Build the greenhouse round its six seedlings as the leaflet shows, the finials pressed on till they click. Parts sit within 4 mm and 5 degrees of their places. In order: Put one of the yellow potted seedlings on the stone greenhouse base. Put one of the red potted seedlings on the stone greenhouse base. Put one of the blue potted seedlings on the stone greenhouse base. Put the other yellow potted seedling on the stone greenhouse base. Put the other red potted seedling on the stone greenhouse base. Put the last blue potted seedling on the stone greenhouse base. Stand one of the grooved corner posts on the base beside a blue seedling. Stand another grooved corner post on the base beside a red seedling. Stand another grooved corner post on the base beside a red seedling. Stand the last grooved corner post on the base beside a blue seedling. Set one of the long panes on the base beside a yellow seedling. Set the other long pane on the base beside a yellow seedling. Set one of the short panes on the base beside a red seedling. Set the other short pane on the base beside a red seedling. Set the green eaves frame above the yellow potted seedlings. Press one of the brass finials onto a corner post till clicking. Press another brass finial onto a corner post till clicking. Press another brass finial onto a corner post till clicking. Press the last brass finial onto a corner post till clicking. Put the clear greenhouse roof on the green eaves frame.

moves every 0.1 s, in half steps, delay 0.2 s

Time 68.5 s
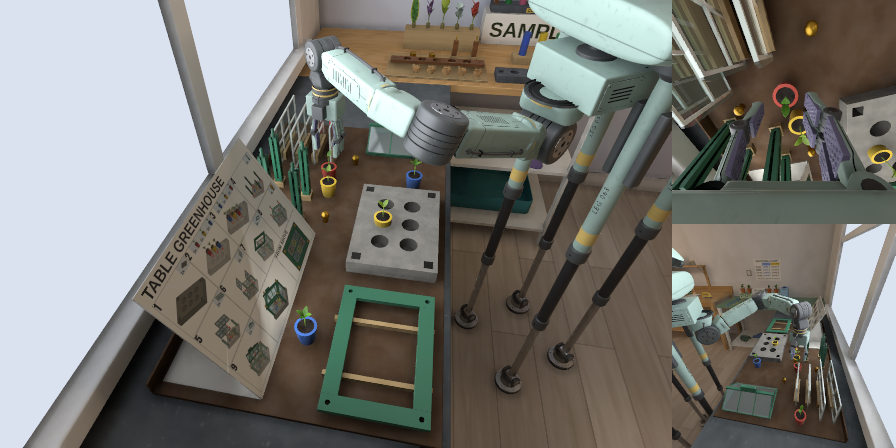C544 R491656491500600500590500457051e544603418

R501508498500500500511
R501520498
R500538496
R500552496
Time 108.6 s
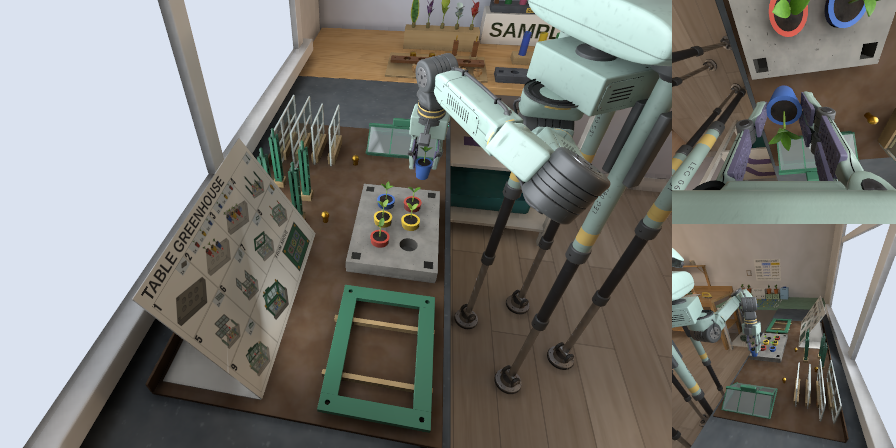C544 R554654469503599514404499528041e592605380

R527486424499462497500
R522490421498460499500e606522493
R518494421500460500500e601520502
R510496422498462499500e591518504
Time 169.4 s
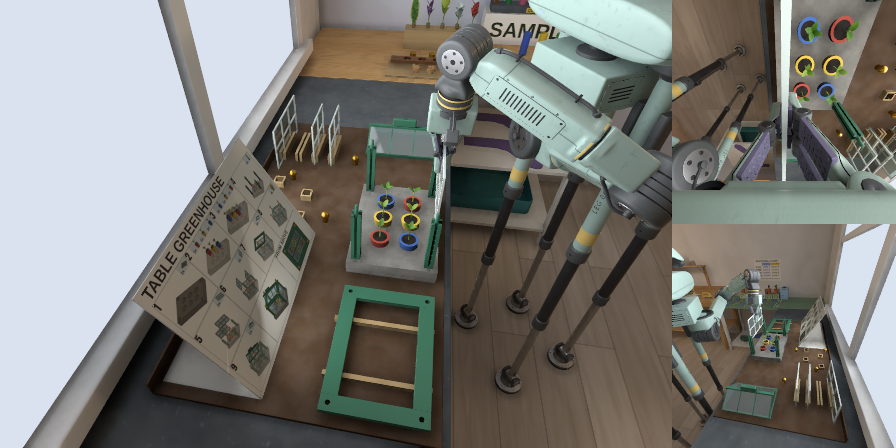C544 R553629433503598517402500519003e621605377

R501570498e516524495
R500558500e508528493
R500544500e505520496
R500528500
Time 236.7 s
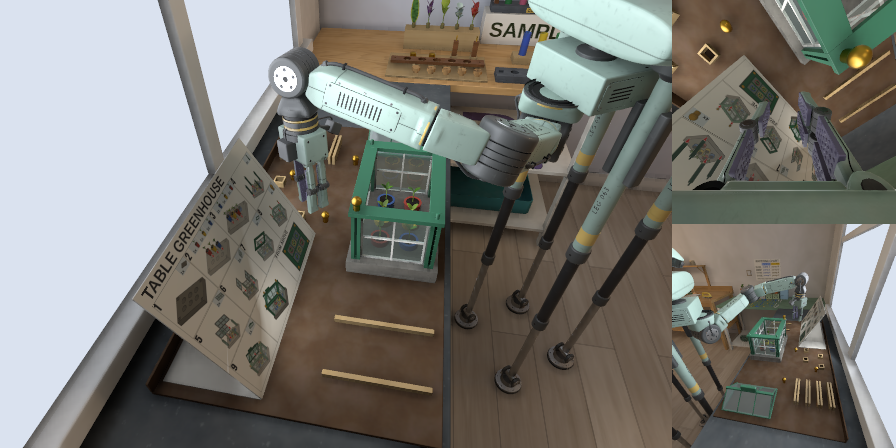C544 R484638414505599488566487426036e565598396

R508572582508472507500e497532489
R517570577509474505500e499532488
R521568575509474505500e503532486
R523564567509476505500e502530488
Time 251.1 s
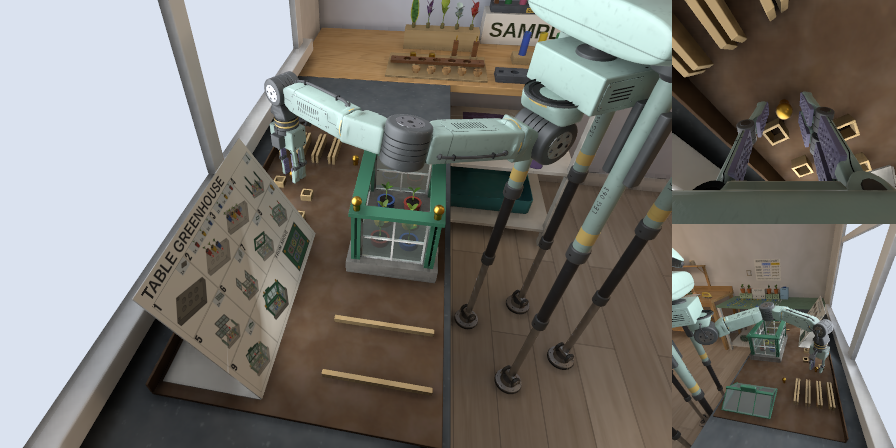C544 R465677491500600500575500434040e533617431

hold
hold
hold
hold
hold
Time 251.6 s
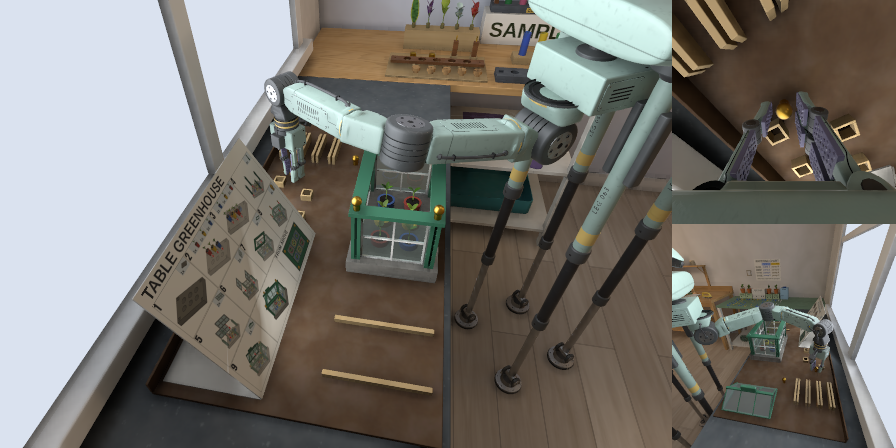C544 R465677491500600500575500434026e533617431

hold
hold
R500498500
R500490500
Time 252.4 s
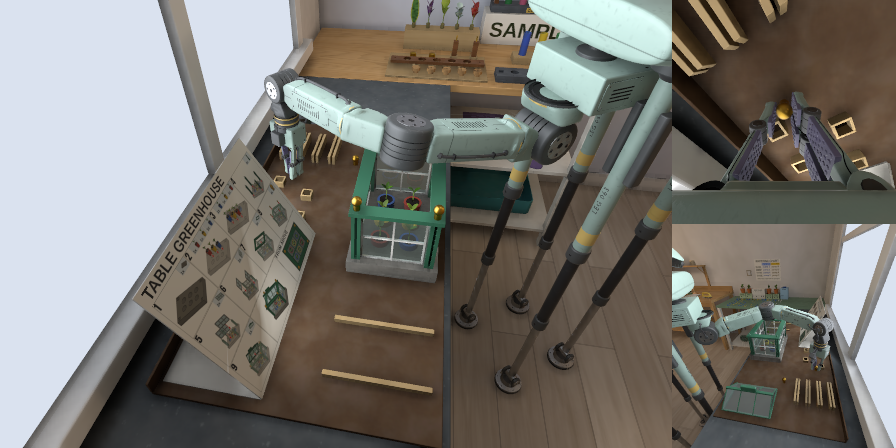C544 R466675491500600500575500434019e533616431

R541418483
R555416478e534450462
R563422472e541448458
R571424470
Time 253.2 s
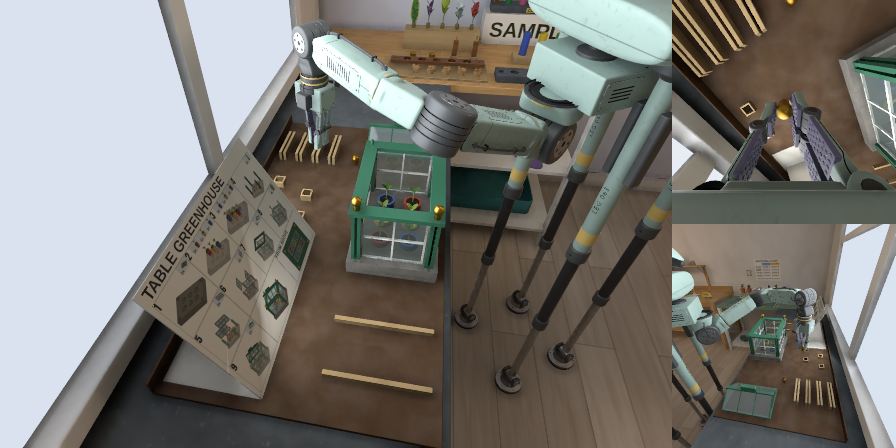C544 R487644482499600500575501434019e546598417

R583444465e559468457
R583446463e561472458
R581454464
R572468468
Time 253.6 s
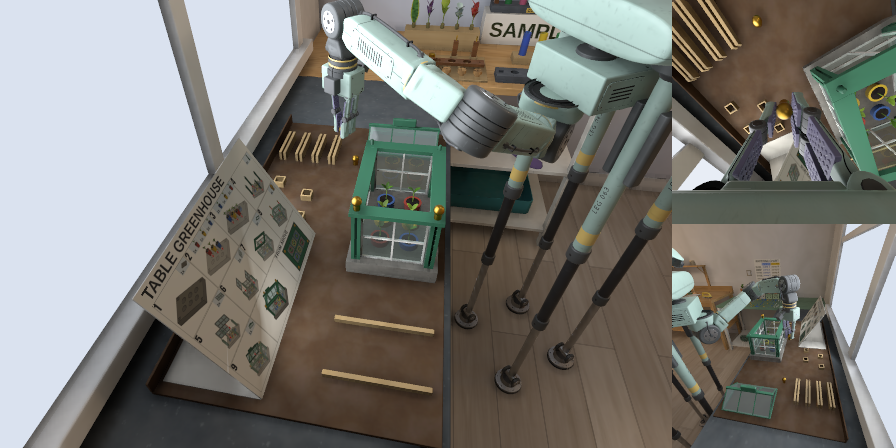C544 R504631474499600500575501434019e558591407

R557486474
R536502483
R518510492
R508510498
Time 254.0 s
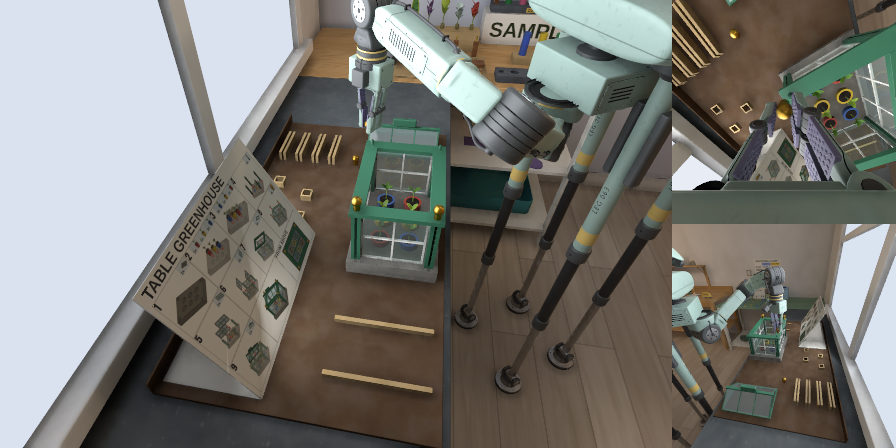C544 R517626468499600500575501434019e569589399

hold
hold
hold
R500504500
R500510500
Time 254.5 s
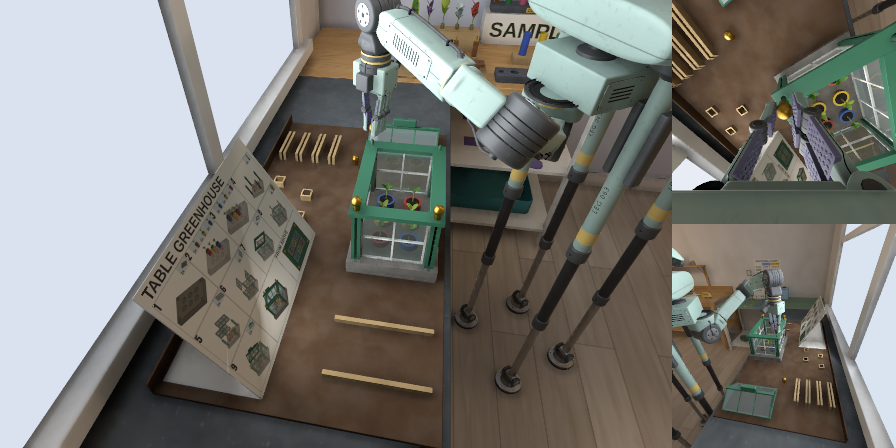C544 R519627467500600500575500434019e571590397

R498514499
R498514499
R500512500
R500512500
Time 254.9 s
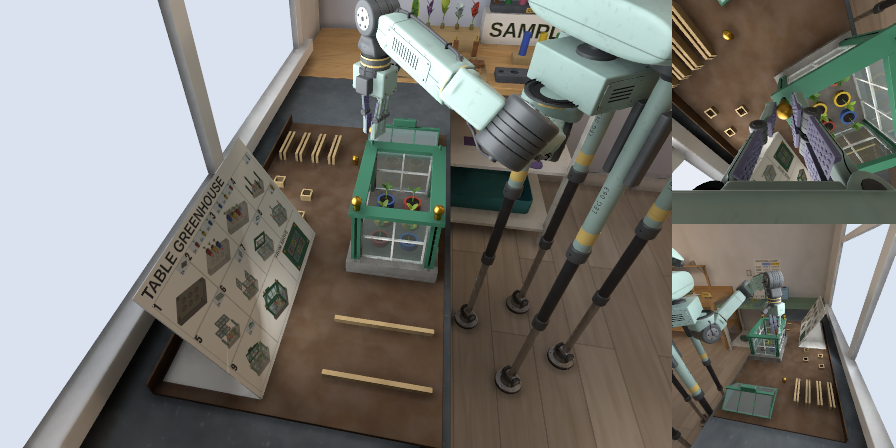C544 R519629467500600500575500434019e571591397

R500512500
R500510500
R500506500
hold
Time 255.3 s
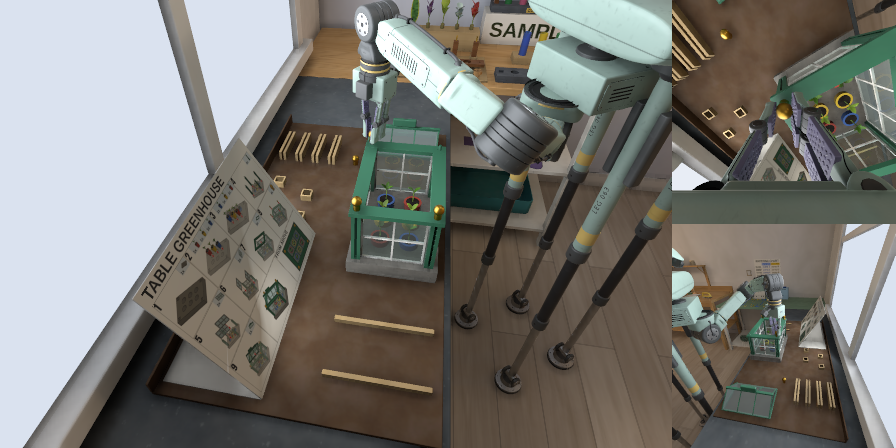C544 R519632467500600500575500434019e570592396

hold
R500504500
R500510500
R500514500
R500516500
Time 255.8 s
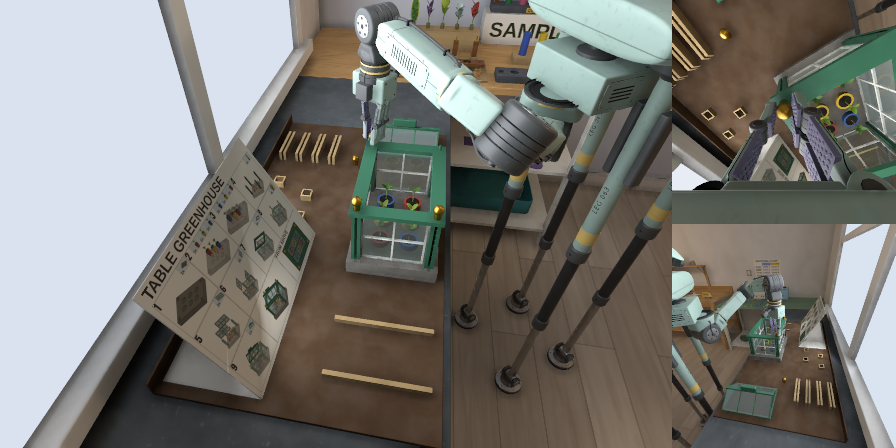C544 R519633467500600500575500434019e570593396

R500518500e503500499
hold
R498512499
R498508499
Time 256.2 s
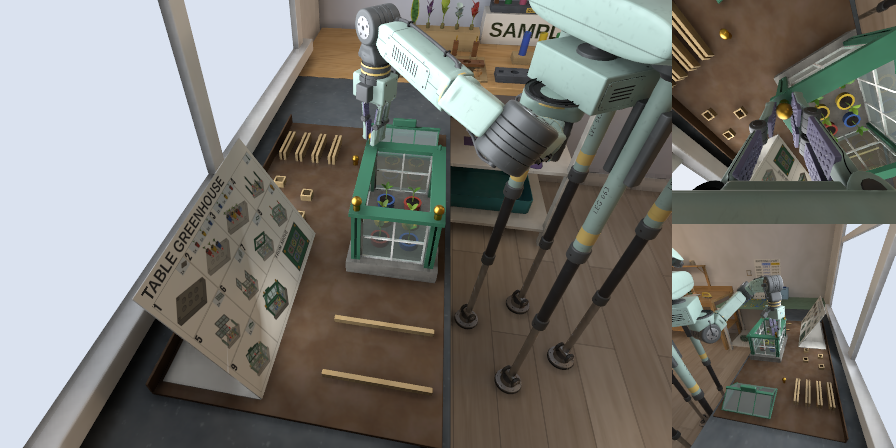C544 R519633467499600500575500434019e570592396

R498504499
R500498500
R500496500
R500492500
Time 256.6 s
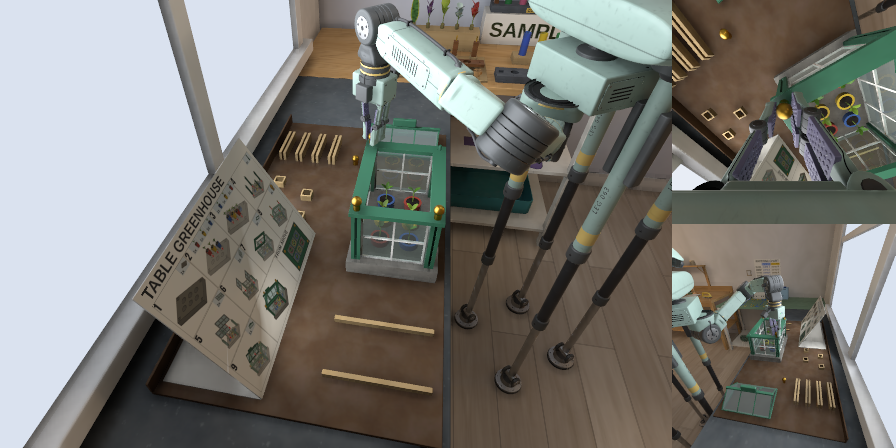C544 R519633467500600500575500434019e571592396

hold
hold
hold
R500502500
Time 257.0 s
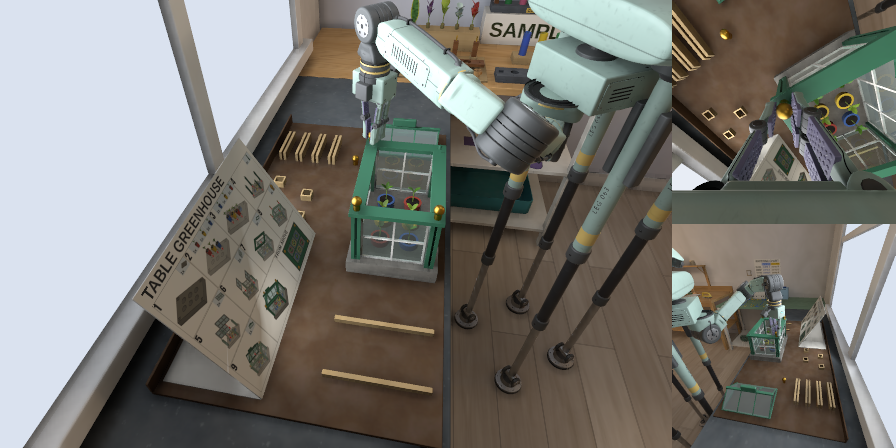C544 R519633467500600500575500434019e571592396

R500504500
R500506500
R500506500
hold
hold
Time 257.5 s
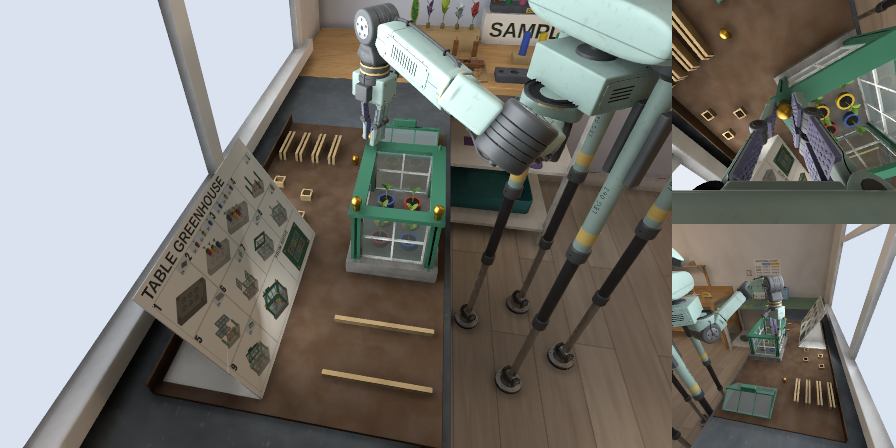C544 R519633467500600500575500434019e570592396

R500504500500500500517
hold
hold
hold
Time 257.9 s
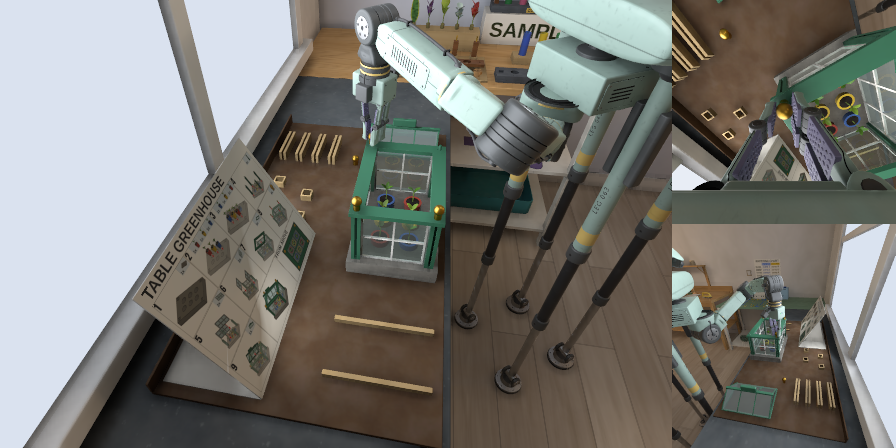C544 R519634468500600500575500434021e570592396

hold
hold
R500496500
R500486500
R502470501
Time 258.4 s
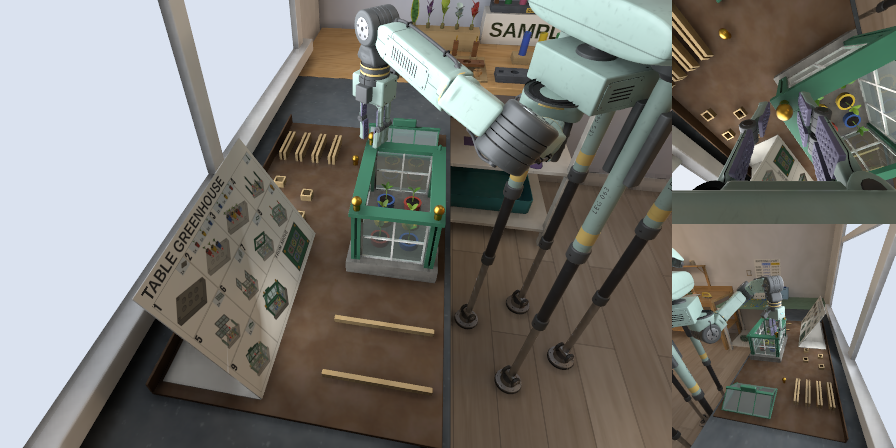C544 R519634467500600500575500434036e570592396

R504454502
R510452510500504500500
R523464521500510500500
R531488539500516500500
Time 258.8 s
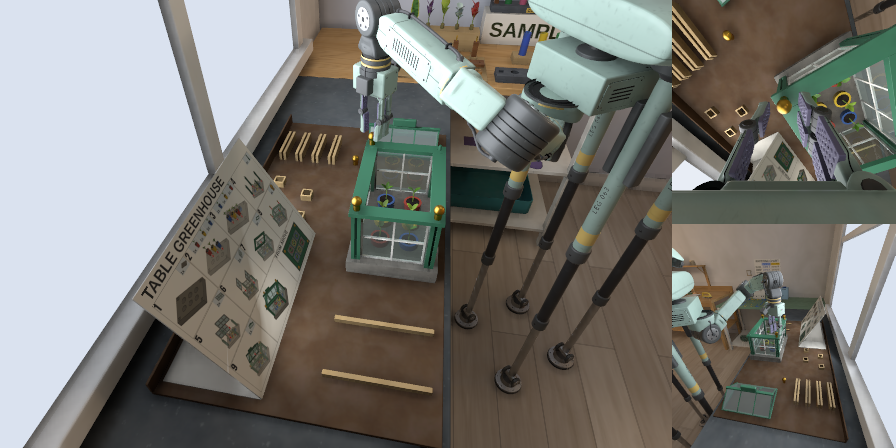C544 R519629468500600500575500434036e571590397

R531516560500522500500
R517540575500526500500e441528530
R498556583500528500500e421540541
R480564580501526498500e427532547
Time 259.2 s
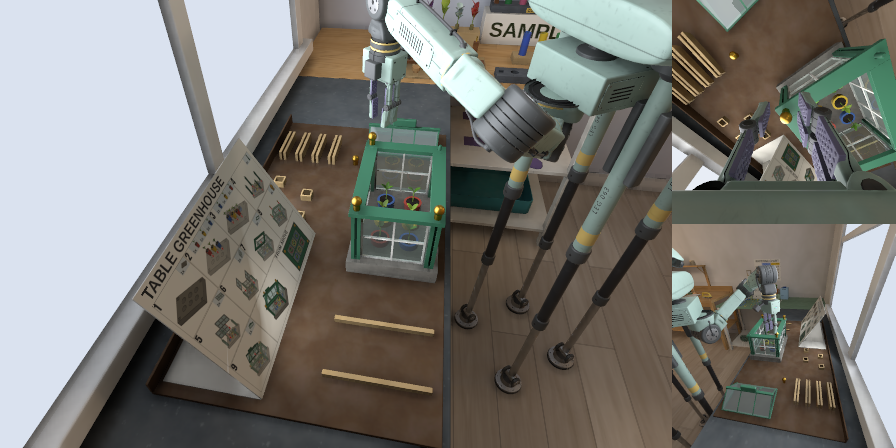C544 R525625475499600500568500427036e568588400

R468566576501526498500
R460568569500526500500
R456574565502524501500
R457578554502522501500
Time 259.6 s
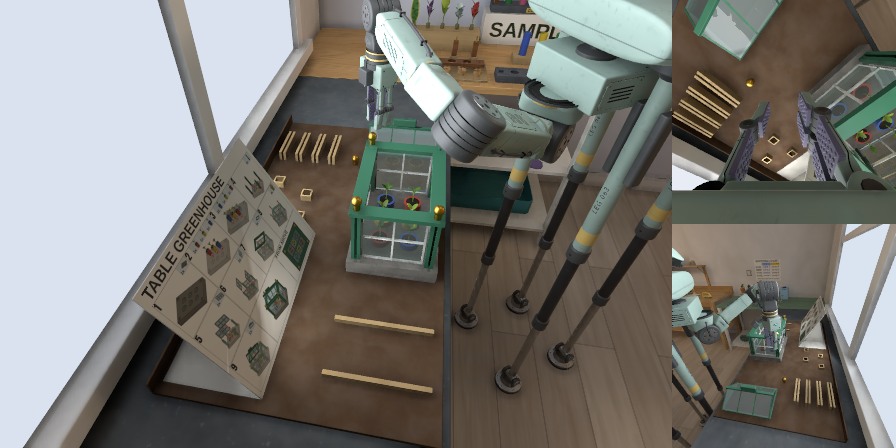C544 R523636490500600500554500416036e553595410

R460584544502518501500
R468582535501514503500e471538525
R477574522501510503500e481530515
R487558511
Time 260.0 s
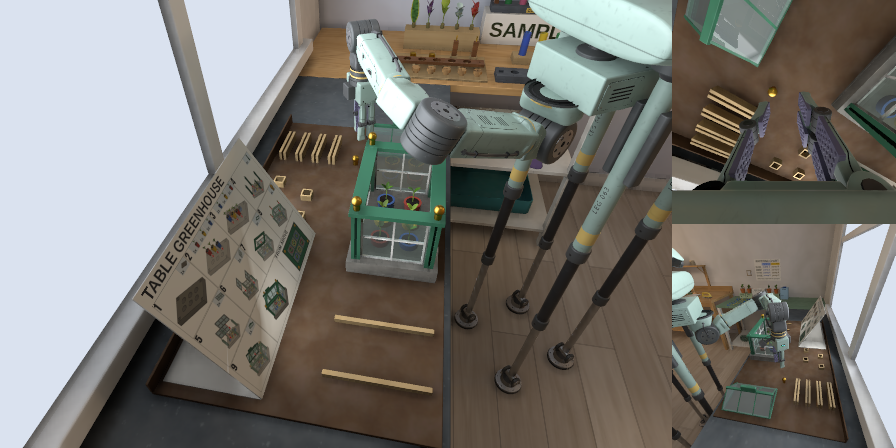C544 R514652503501600499539499408036e542604420

R494538503502502501500
R497520501
hold
hold
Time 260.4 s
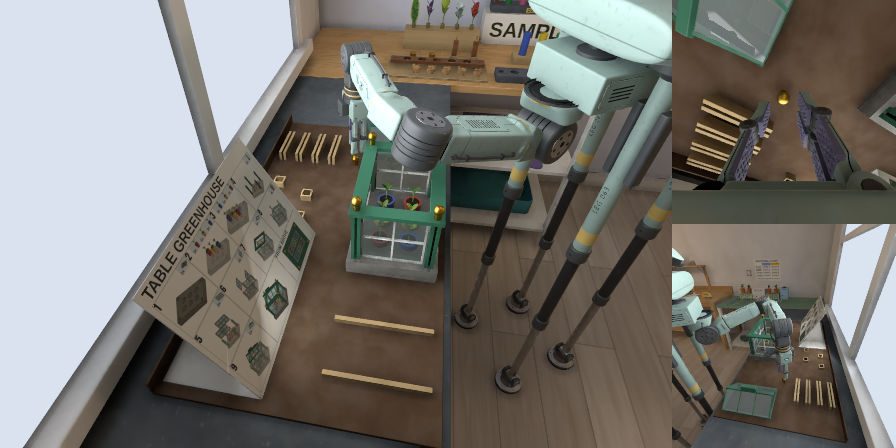C544 R510666508500600499533499406036e539610422

hold
R498508499500500500504
R500516500
R500524500
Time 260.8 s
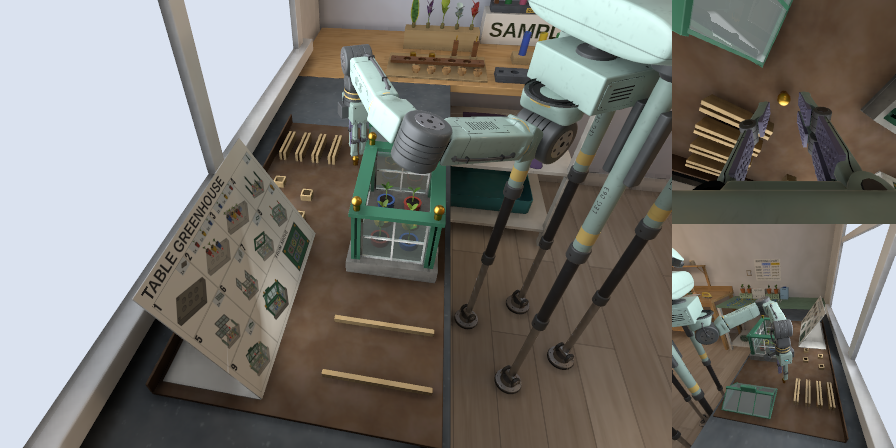C544 R510667508500600500533500406036e539610422

R500526500
R500530500
R500530500
R500524500
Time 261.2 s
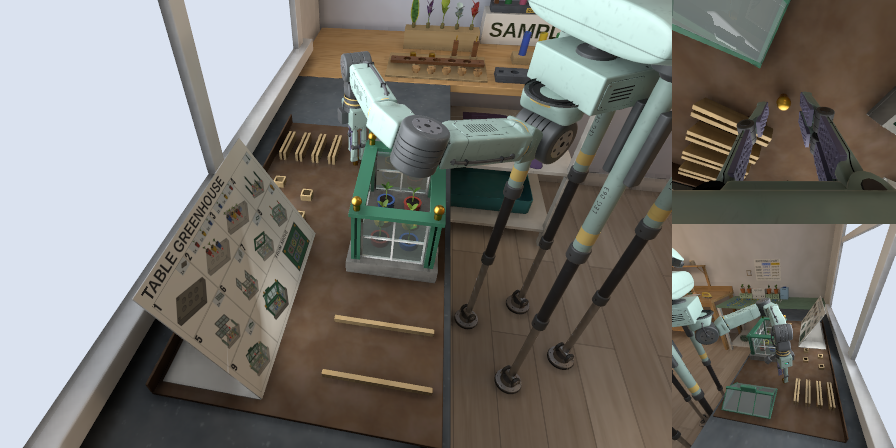C544 R510673508500600500533500405040e538613422

R500516500
R500510500
hold
R500500500
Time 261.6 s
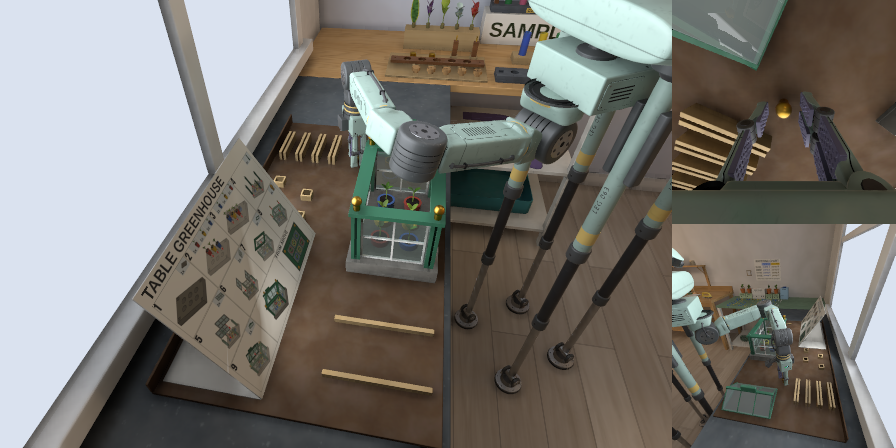C544 R510677508500600500533500405040e537616422

hold
R500500500500498500460
R500500500e502492501
hold
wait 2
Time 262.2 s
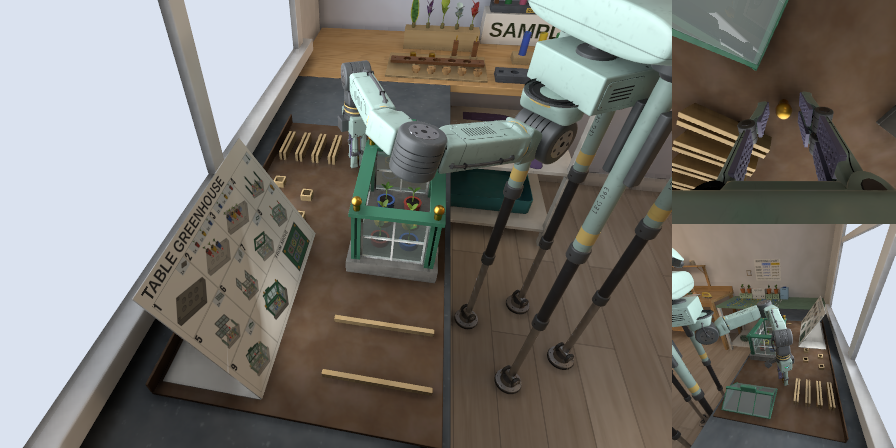C544 R510678508500600500534500406035e538615422

hold
hold
hold
R500498500
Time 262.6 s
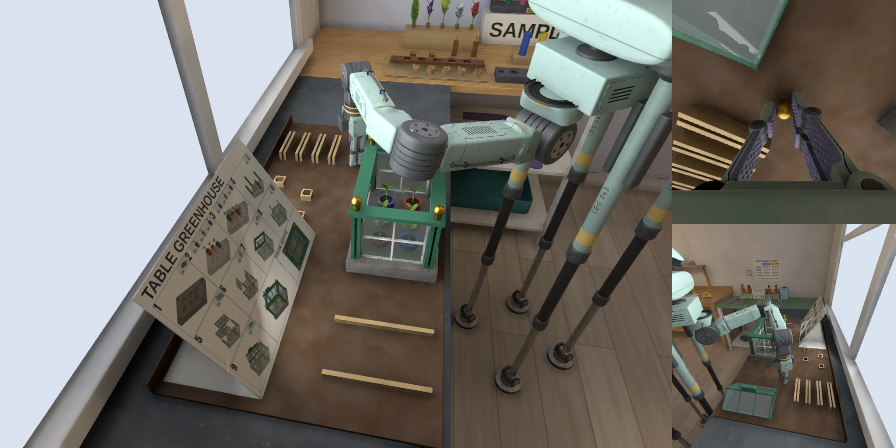C544 R510677508500600500534500406019e538615422

R500488500
R501476498
R507454492
R514434487
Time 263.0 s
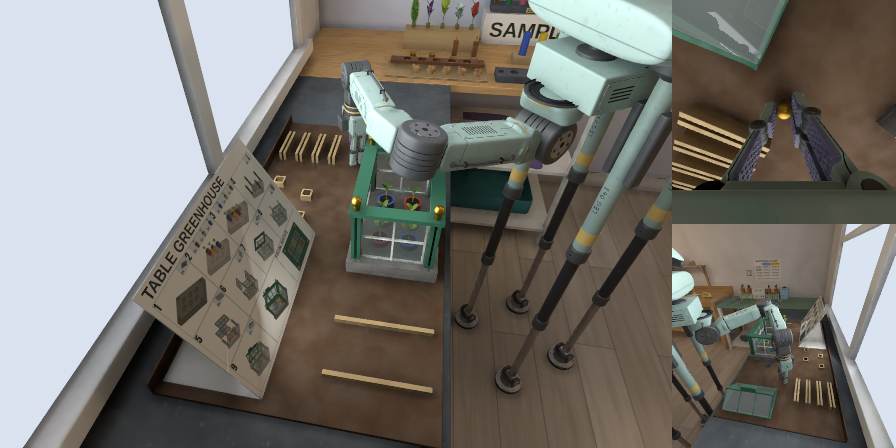C544 R510677508500600500533500406019e538615422

R527416476e525456479
R538410464e535452469
R550410450e546454457
R558420443
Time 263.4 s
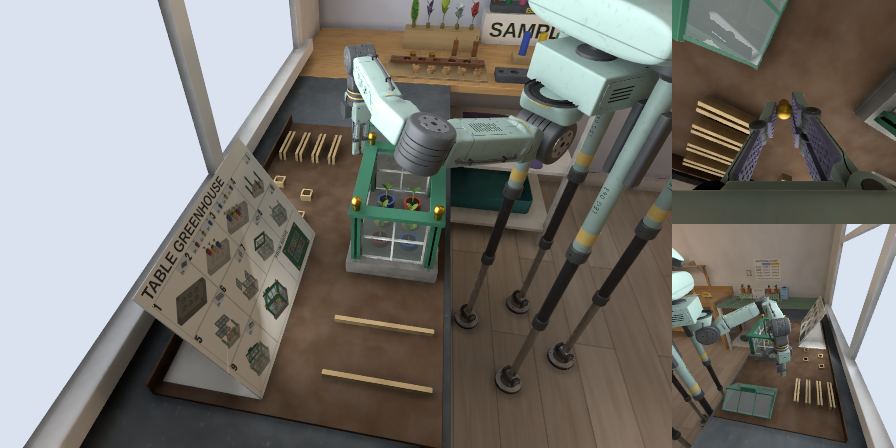C544 R513664505500600500534500406019e541609419

R563428438
R566434436
R568438432
R572440430
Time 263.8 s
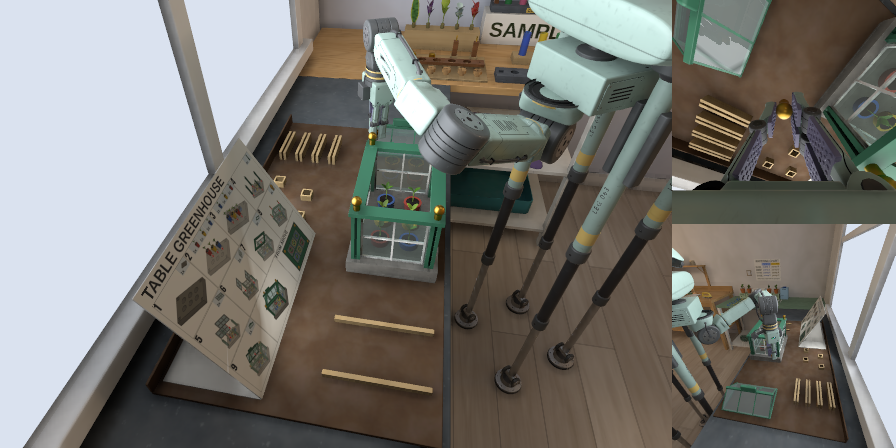C544 R523648495499600501534501406019e552601408

R572442430
R573444428
R576450427e574500451
R573458428e591490454
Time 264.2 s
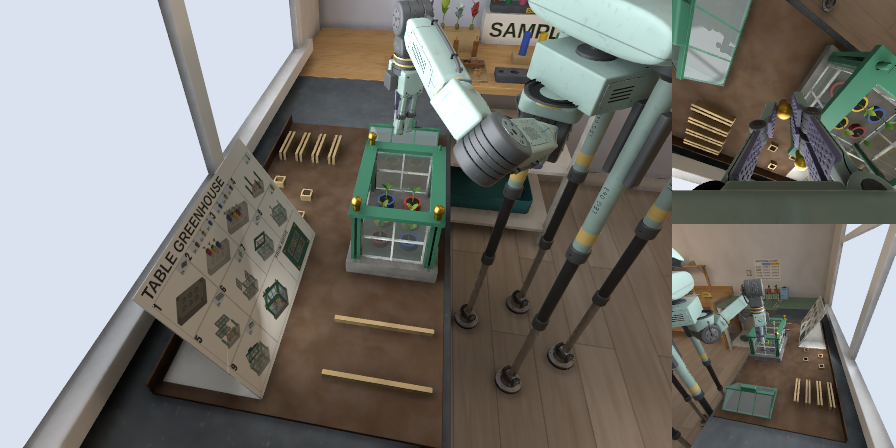C544 R539633479499600501534501406019e565599396

R564476437e595488458
R554494447e577504467
R533512468e551510477
R516520483499502497500e531504489
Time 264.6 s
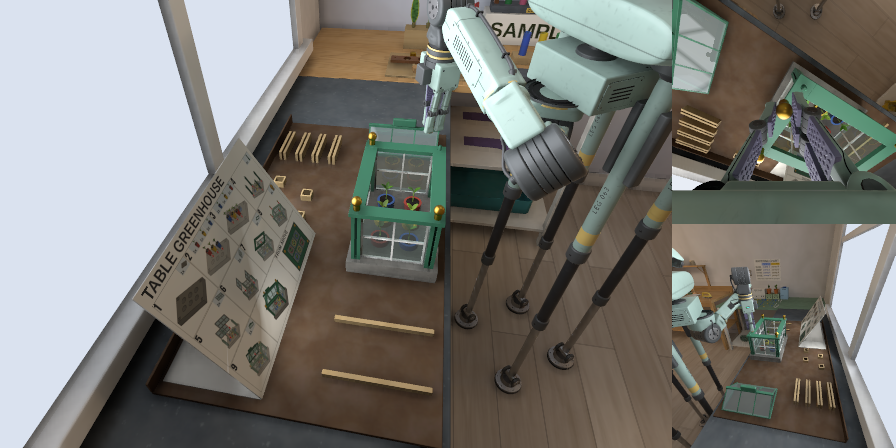C544 R554625465499600500534501406019e583598386

R505514496
hold
R500500500
hold
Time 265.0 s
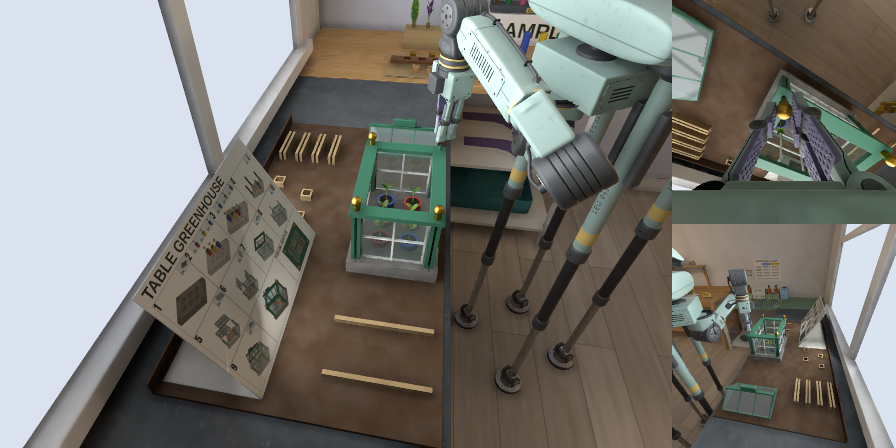C544 R558627460500600500533500406019e591599383

R500502500
R500506500
R498510499
R498514499
R500514500
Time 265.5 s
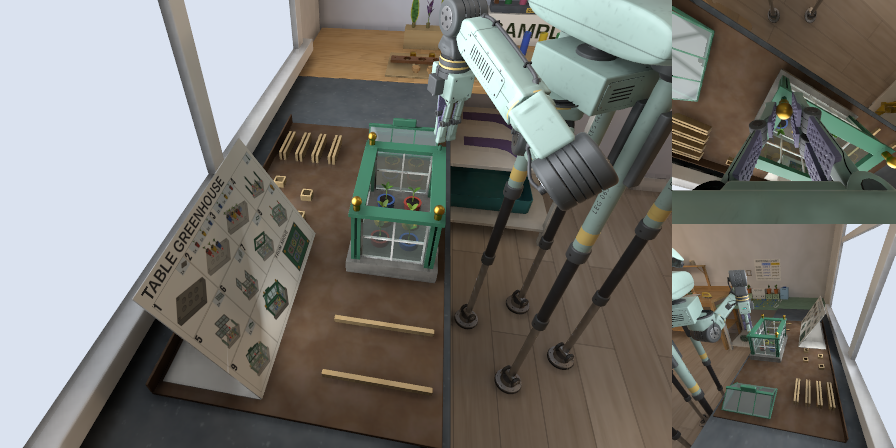C544 R558628460500600500533500406019e591600383

R500512500499500502500
R500512500
R500512500
R500510500
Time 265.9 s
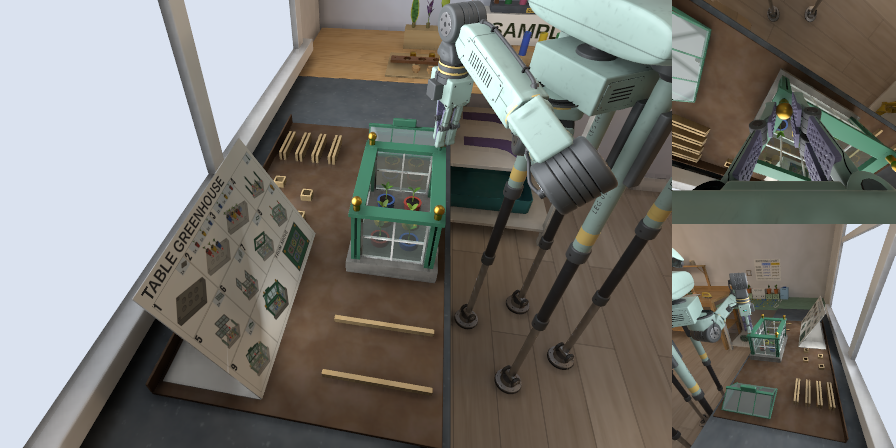C544 R558631460500600500533500406019e591601382

R500506500
hold
hold
R500506500
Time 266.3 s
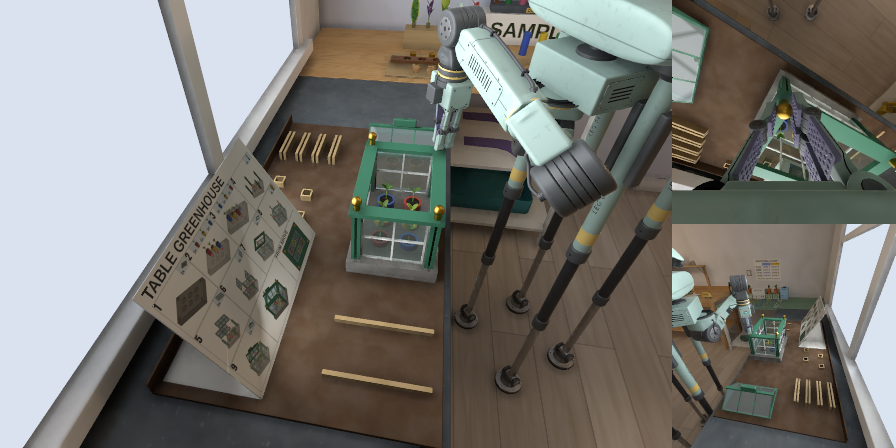C544 R558633460499600500533500406019e591602382

R500512500
R500514500e511498497
R500518500e517494498
Re515496497
hold
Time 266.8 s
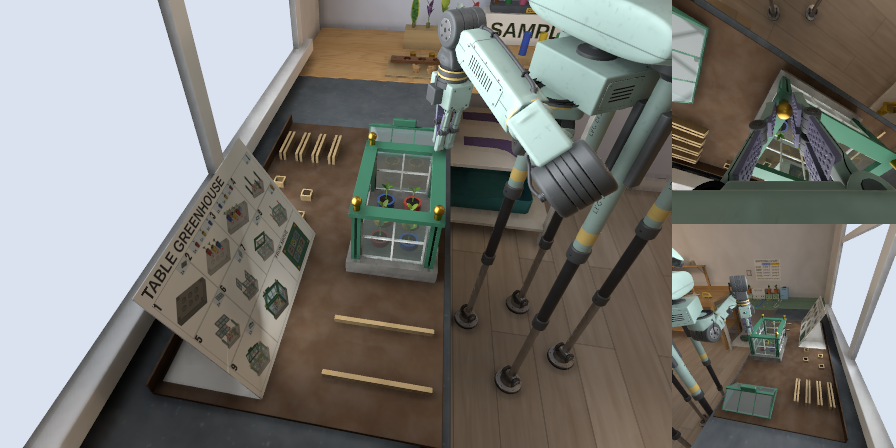C544 R558633460499600500533500406019e591602381

R499512497e510496499
R499508497e516488500
R500504500
R500498500
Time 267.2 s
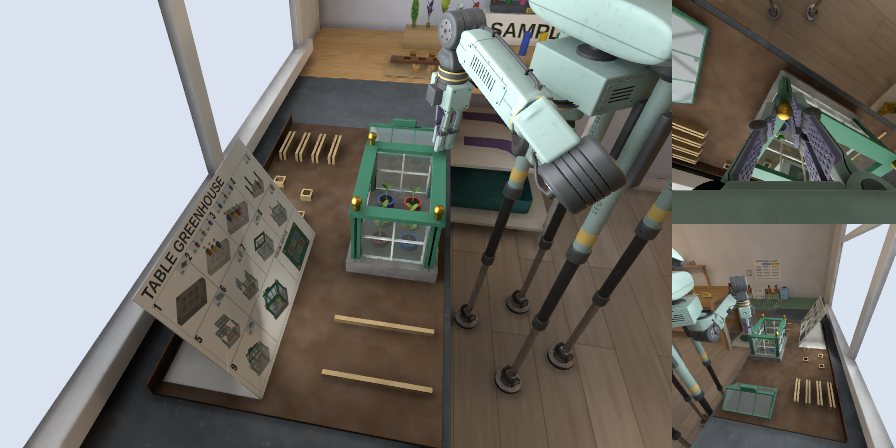C544 R558634460499600500533500406019e594600381

R500494500
R500492500
hold
hold
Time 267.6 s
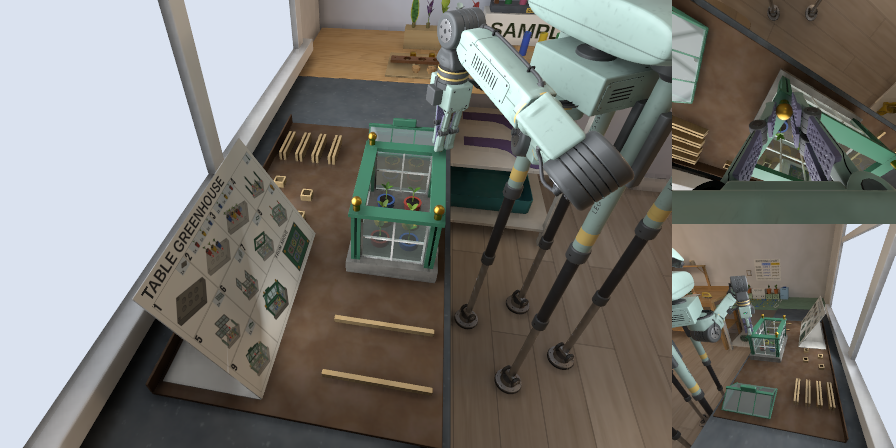C544 R558633460499600500533500406019e595599382

hold
R500500500
R500502500
R500504500
R500504500
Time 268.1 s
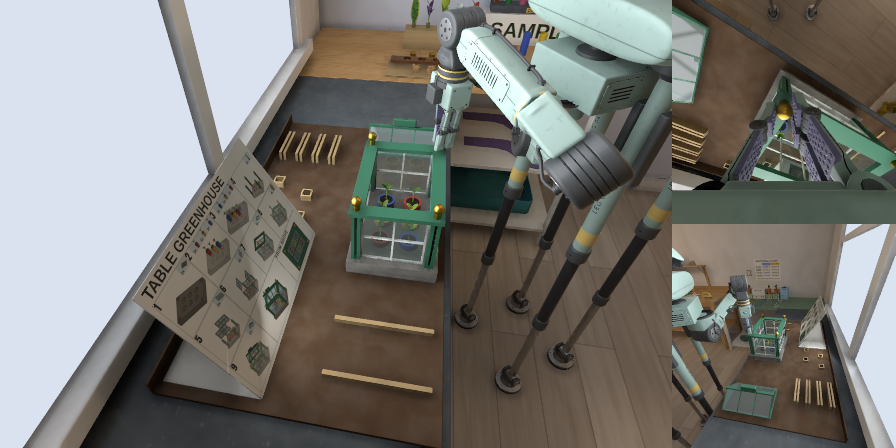C544 R558633460499600500533500406019e595598382

hold
R500502500
hold
hold
R500502500500500500517
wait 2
